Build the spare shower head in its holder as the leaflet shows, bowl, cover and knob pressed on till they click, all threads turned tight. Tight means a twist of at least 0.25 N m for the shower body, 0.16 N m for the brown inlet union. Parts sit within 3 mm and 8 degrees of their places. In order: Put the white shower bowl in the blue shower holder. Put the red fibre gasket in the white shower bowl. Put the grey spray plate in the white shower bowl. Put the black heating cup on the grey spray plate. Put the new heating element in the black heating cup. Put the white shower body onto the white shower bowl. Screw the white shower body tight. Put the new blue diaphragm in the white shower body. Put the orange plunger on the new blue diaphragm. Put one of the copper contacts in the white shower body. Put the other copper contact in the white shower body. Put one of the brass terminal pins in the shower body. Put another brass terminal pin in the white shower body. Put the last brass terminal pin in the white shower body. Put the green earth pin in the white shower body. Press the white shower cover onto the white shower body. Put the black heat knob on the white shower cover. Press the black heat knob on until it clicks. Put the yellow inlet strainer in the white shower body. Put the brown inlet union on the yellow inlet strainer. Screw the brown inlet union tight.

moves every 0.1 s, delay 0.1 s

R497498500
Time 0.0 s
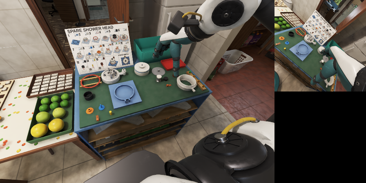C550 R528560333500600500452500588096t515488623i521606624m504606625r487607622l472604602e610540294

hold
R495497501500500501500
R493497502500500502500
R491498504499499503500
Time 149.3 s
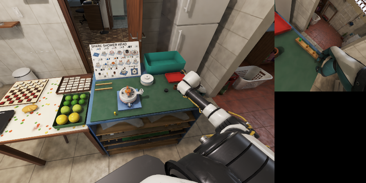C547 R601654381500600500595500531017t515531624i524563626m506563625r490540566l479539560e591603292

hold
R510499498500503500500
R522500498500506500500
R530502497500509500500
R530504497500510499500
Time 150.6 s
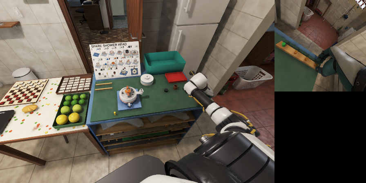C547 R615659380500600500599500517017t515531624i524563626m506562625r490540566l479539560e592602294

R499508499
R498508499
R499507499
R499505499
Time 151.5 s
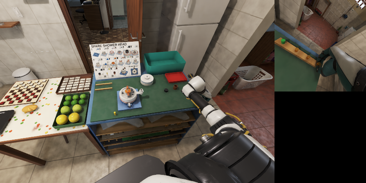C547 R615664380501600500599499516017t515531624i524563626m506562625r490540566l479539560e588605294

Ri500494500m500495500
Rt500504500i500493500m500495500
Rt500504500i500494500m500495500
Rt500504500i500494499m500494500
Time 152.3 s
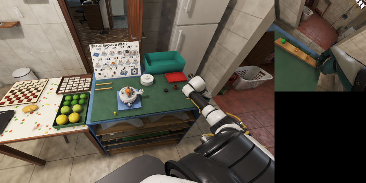C547 R615664380501600500599499516003t515537625i524554626m506555626r490540565l479539559e588605294

R497474500500499500500r500500497l501501497
R486464501500496500500i499495498r500500497
R473459501500494500500l500500498
R459462502500491500500r500500497l500500498
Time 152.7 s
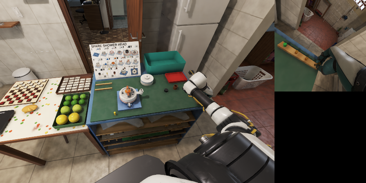C547 R613655381501600500598499518002t515538624i524554625m506555625r490540562l479540556e593600294

R448468504500489500500
R442475506500485500500r500501497l500501498
R440480507500482500500
R439484506500479500500
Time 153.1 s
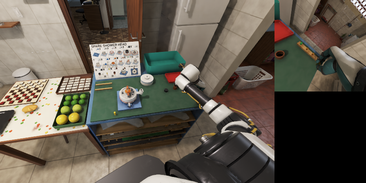C547 R593641383501600501594498535002t515538624i524554625m506555625r491540559l479540553e591602295

R438486506500476500500r499501498l500501498
R438488506500473500500
R439490505500471500500
R437492505501470500500r500502499
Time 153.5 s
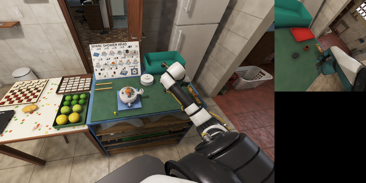C547 R567635385501600501576498565002t515538624i524554625m506555625r490541556l478541551e575613297

R437494505501470500500
R438495506501472500500
R438496506501474500500
R439498505501478500500
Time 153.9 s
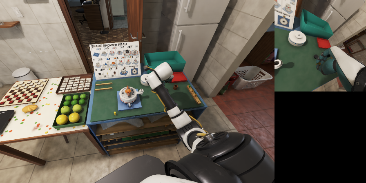C547 R540633388501600502541498591002t515538624i524554625m506555625r490543556l478541551e556621297

R438499505501481500500
R439501505501484500500
R440503505500487500500
R445505504500491501500
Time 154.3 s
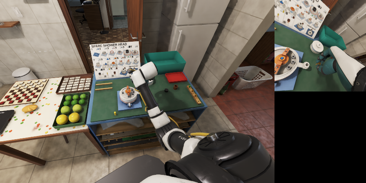C547 R513633391501600503513497599002t515538624i524554625m506555625r490543556l478541551e533623298

R454507503501494501500
R469512501501496500500
R484514500
R494509499500499501500
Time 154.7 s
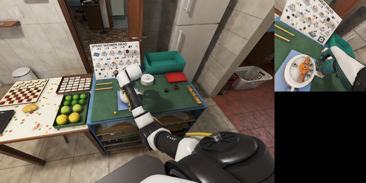C547 R494637393500600503502497600002t515538624i524554625m506555625r490543556l478541551e517621297

hold
hold
hold
R500500499
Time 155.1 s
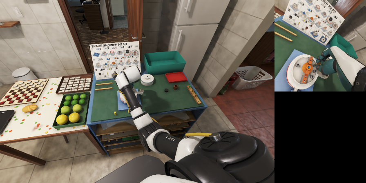C547 R492640393499600503501497600002t515538624i524554625m506555625r490543556l478541551e516621296

R500501499499500500500
R501501500
R500500500
hold
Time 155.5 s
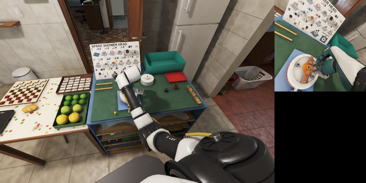C547 R493641393499600502501498600002t515538624i524554625m506555625r490543556l478541551e517621297

R499499499
hold
hold
R500497499501500498500
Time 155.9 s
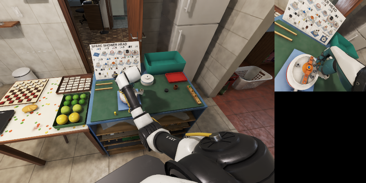C547 R493642394499600502501498600002t515538624i524554625m506555625r490543556l478541551e517621297

R500498499502500497500
R499498498503500496500
R499499498503500495500
R499499498503500496500
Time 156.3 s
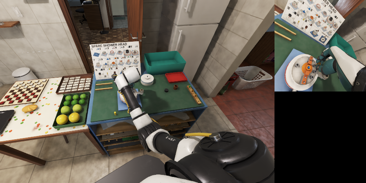C547 R493641394502600504501496600002t515538624i524554625m506555625r490543556l478541551e516621296

R499499499502500497500
hold
hold
hold
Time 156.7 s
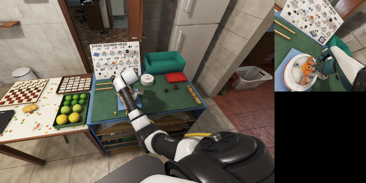C547 R493642394508599507501493600002t515538624i524554625m506555625r490543556l478541551e514621295

R500498498502500498500
R500498498504500496500
R499498498505500496500
R499498499504500497500
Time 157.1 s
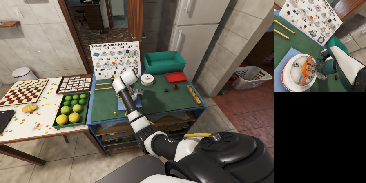C547 R493642394511599511500489599002t515538624i524554625m506555625r490543556l478541551e514622294

Ri499497499
hold
hold
hold
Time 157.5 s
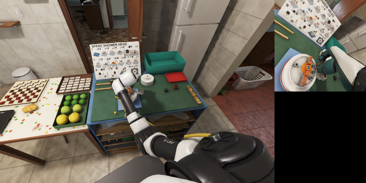C547 R493642394513598513500487599002t515538624i524554626m506555625r490543556l478541551e513622292

R500498499499501502500
R500498499496500504500
R500498499494500507500
R500498499493500508500
R500498498494500507500
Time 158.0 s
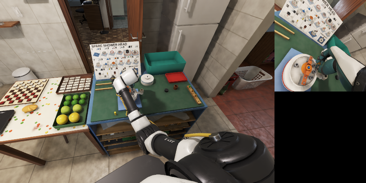C547 R493642394509599509501491600002t515538624i524554626m506555625r490543556l478541551e515621295

R500498498496500505500
R500498498498500503500
hold
hold
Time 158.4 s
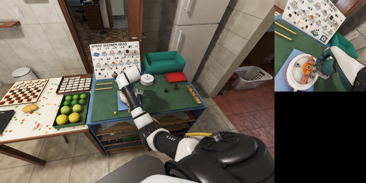C547 R493642394499600502502498600002t515538624i524554626m506555625r490543556l478541551e517621297

hold
R499498499502500498500
R499498499504500495500
R499499498504500495500
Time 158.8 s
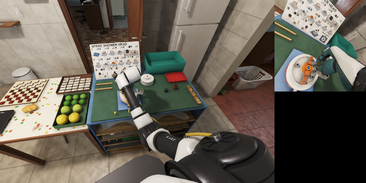C547 R493642394501600503502497600002t515538624i524554626m506555625r490543556l478541551e517621297

R499499498504500496500
R499499498503500497500
R500498498
hold
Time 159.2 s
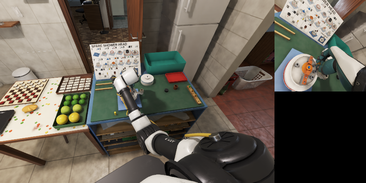C547 R493642394507599508501492600002t515538624i524554626m506555625r490543556l478541551e515622295

hold
R500498499501500499500
R500498500502500497500
R500499499503499496500
R500498499503499497500
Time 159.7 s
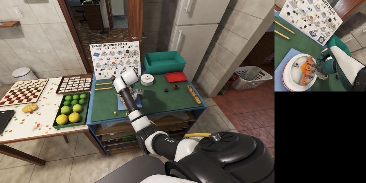C547 R493642394509599509501491600002t515538624i524554626m506555625r490543556l478541551e514622294

hold
hold
hold
R499498499499500502500
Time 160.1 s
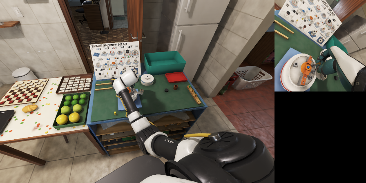C547 R494642394511599512500488599002t515538624i524554626m506555625r490543556l478541551e514622293

R499498498498501504500
R499498498498501504500
R499498499499500503500
hold
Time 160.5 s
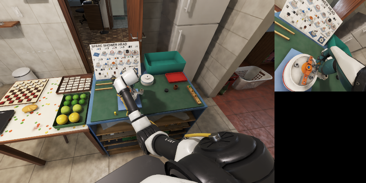C547 R493642394507599509501491600002t515538624i524554626m506555625r490543556l478541551e515622294

R500498499500500501500
hold
hold
R499498498500500501500
R499498498500500503500
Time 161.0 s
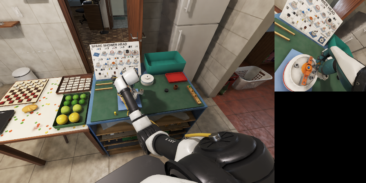C547 R493642394505599509501491600002t515538624i524554626m506555625r490543556l478541551e515622294

R500498498500499504500
R500498498500499504500
hold
hold
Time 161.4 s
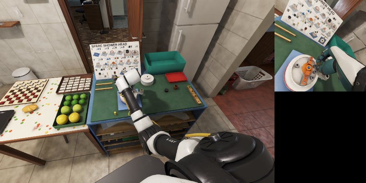C547 R493642394500600509501491600002t515538624i524554626m506555625r490543556l478541551e517623294

hold
R499498499498500501500
R499498499497500501500
R500498499497501501500
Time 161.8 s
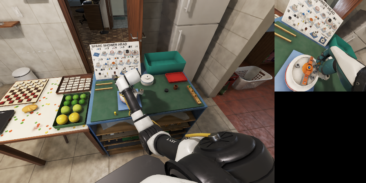C547 R493642394499600508501492600002t515538624i524554626m506555625r490543556l478541551e517622295

R500498498497501501500
R500497499499500501500
hold
R499498498
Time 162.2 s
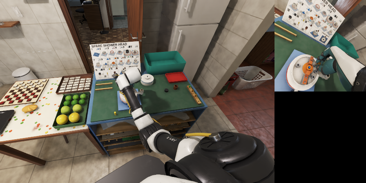C547 R493642394497600504502496600002t515538624i524554626m506555625r490543556l478541551e518621296

R499498498
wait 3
R499497498499500500500
hold
hold
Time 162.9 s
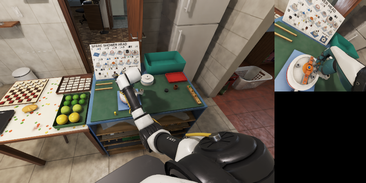C547 R492642393497600503502497600002t515538624i524554626m506555625r490543556l478541551e518621296

hold
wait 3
R500499499
R500500499
R500501499
